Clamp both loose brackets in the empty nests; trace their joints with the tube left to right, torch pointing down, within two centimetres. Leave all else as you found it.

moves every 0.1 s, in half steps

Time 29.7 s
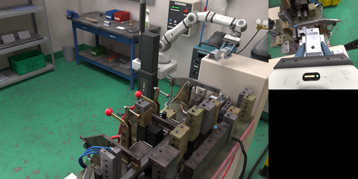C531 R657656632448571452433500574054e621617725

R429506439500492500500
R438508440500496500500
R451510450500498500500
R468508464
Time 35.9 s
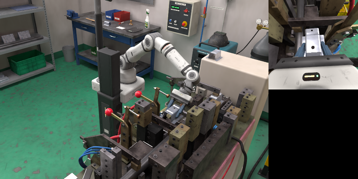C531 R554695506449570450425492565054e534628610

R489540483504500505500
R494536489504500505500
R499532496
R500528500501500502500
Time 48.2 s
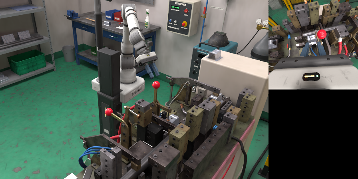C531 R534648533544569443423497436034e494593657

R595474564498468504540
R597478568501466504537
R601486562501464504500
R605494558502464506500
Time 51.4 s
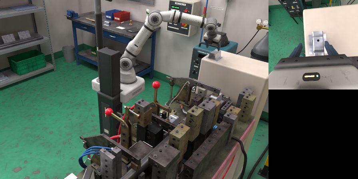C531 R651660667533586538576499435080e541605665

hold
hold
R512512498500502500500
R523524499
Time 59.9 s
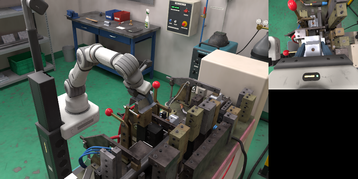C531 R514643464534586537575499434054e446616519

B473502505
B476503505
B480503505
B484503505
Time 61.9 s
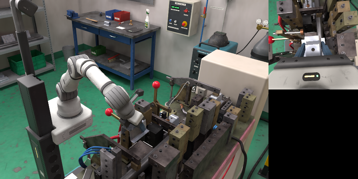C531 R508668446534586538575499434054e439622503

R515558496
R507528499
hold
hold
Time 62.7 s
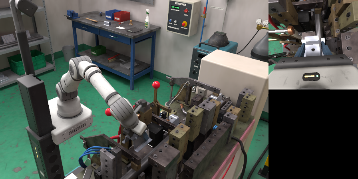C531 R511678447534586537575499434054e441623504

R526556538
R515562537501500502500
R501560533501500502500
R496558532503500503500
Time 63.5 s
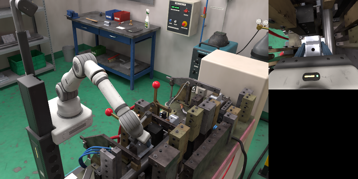C531 R516702462528586542576507435054e445622508

R503530510504500505500
R500526503503500503500
R500520500
R503514497
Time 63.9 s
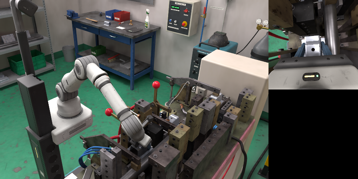C531 R516708463526586544575510435054e447624506

R503510497499500498500
R503506497497500497500
R503506497497500497500
R503506497497500497500
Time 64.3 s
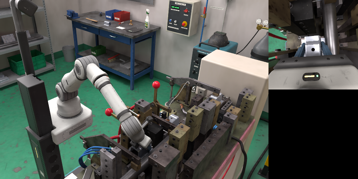C531 R517709463528586542576508435054e447624506

R500508497495500497500
R500508497493498495500
R499510498495498494500
R499510498495500494500
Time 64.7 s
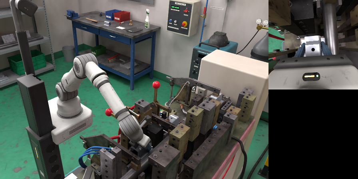C531 R516709463532587539576501435054e445622508

R499510498495500497500
R500508497497500500500
R502508499
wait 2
R502500499500500500500
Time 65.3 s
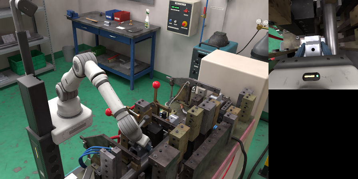C531 R516710463533587537576499434054e445621508

hold
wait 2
R500498500
hold
hold
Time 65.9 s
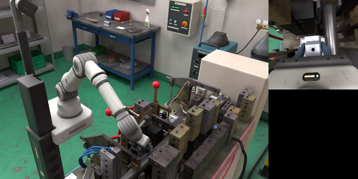C531 R516710463533587538576499434054e445621508

hold
R500500500500500500514
hold
hold
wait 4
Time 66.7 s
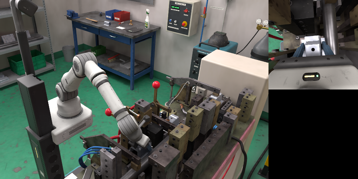C531 R516710463533587538576499434066e445621508

hold
R502496499
R500484497503498503500
R499468496506498508500
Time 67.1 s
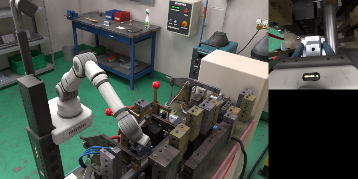C531 R516708463531587539576502435068e445621508

R492452491511498514500
R484442484514500514500
R476432474506500508500
R466422466497500497500
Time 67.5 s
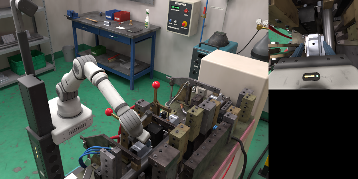C531 R513695458525586544576511436068e445623506

R458414462491504489500
R451416465490510488500
R442432480492520491500
R437446495495530494500
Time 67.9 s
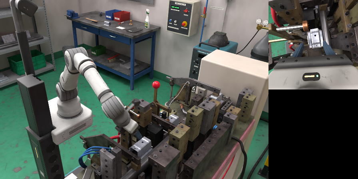C531 R503680453534586537571502430068e435615510

R435460509498536494500
R434470518499536496500
R434480524500536497500
R434482526499536498500
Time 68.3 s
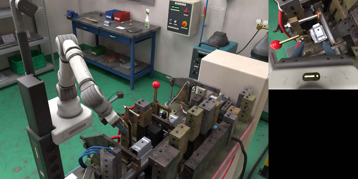C531 R488673456547585524548499412068e422603522

R433486529499536498500
R435490531500536497500
R438496535502536499500
R444500539502538499500
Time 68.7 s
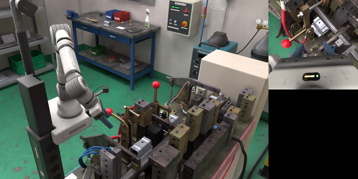C531 R474672463553584511523498403068e412595538

R448506543500538497500
R452510545500536497500
R456514544500536497500
R462516545500536497500
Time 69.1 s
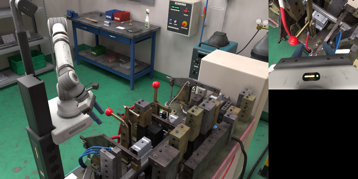C531 R465674472556583496496498400068e404592555

R463522549499536496500
R464524548499536496500
R465528549500536497500
R473532546500532497500
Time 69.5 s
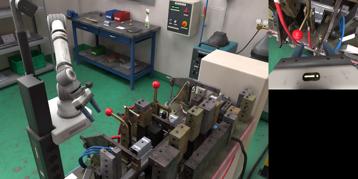C531 R458678481556581483473498404068e399591572

R496540542499522498500
R521544535500512500500
R539544528500506500500
R543540524
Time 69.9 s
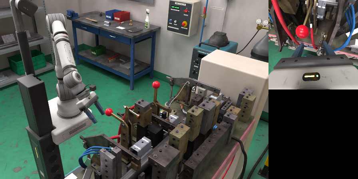C531 R462688489554580476462498408068e396592576

R539534522
R532526517
R519516508
R507504502
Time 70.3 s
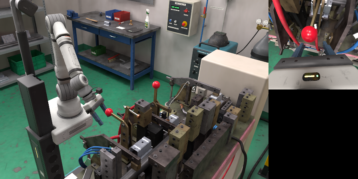C531 R468693492554580476462498408068e397591572

hold
hold
R500500500500500500460
R500500500500500500460
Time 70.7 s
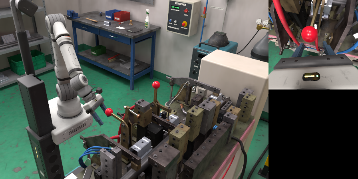C531 R468693492554580476462498408063e397591572

R500500500500500500460
R500500500500500500460
R500500500500500500460
R500500500500500500460
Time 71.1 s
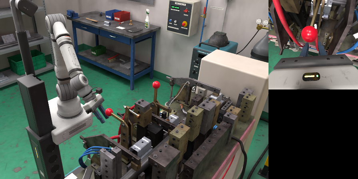C531 R467693492554580476462498408027e397591572

hold
hold
hold
hold
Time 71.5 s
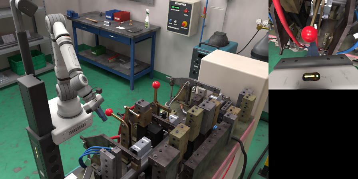C531 R467693492554580476462498408000e397591572

R501496502
R510486502
R515474503
R514466501502498499500
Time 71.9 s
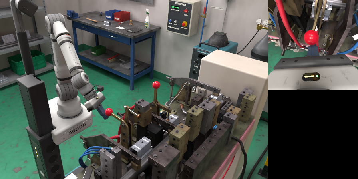C531 R470689493554580476462498408000e396591573

R510464500
R507460496499500496500
R511452494
R515446490498500494500
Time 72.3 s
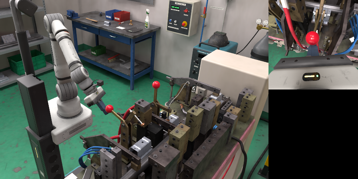C531 R470681492556579476462499407000e394592576

R517442486496500493500
R522442482496500493500
R525444477496500493500
R531450472496500493500
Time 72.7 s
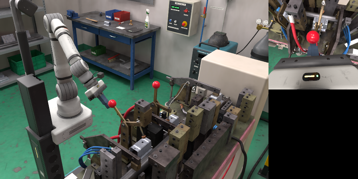C531 R474669489560576475462499407000e393592578

R536456468496500493500
R540464467496500493500
R541472468498500494500
R537480472499500496500
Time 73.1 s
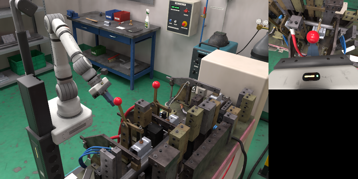C531 R481662483563573473462499407000e395592574

R534486475499500496500
R531490475
R529492476
R525494480
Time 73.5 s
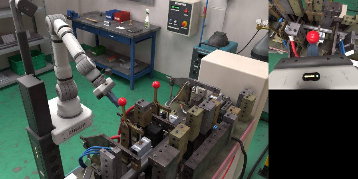C531 R486661478564572474463499407000e399591568

R523496484
R526494481
R527494480
R527494480
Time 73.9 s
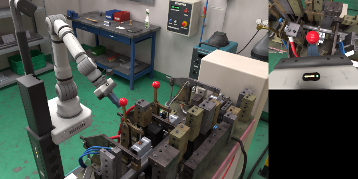C531 R487661477563573474463499407000e400591566

R526494481
R524494482
R524492482
R526492481
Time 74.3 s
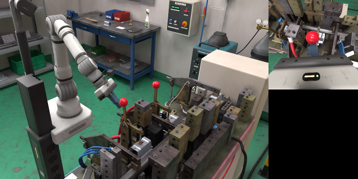C531 R488661476563573474463499407000e401591565

hold
R523494487
hold
hold
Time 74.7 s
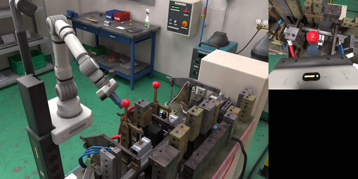C531 R490660475564572473462499407000e402591564

R493486504499500498540
R483470511497500497540
R487444521495500491540
R504424527492498484540
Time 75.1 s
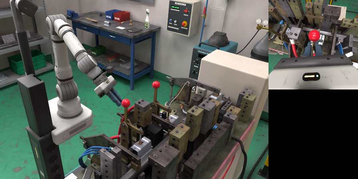C531 R488655477566570472462499407019e399591568

R544418526487498475540
R579446526490498475536
R593458524490500472500
R590454527490504469500
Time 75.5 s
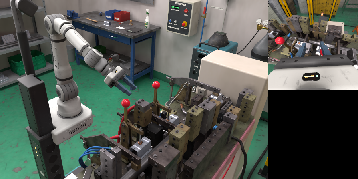C531 R504642482578553467462498407055e397591570

R585448531490506469500
R588450531491508471500
R590460527495512475500
R593470527501516479500
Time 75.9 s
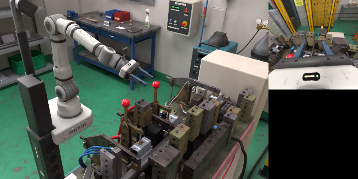C531 R523632488584535459455502411060e399591567

R595480528503518485500
R600486527505518491500
R602488522506514492500
R605492520506512492500
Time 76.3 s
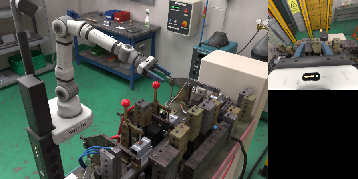C531 R544630494581531450445509417060e411592560

R603504521507512496500
R601518531508512501500
R594532542511510507500
R586542551513508510500
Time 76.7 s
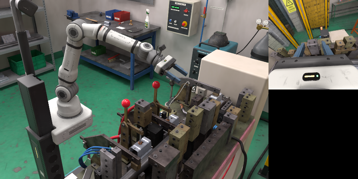C531 R564635501576537446438513422060e429595557

R580546556513506510500
R575548563513506510500
R569552568512504511500
R563554573513502513500
